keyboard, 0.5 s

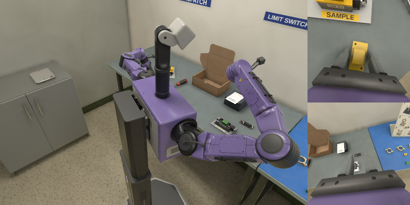R 451 554 807, 62 64 45, 59 0 -80, 31. L -34 917 1542, 45 89 -8, -17 -1 -99, 57. Base. Camera 942, -1 62 78, 100 2 0

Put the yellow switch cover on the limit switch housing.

L> x39
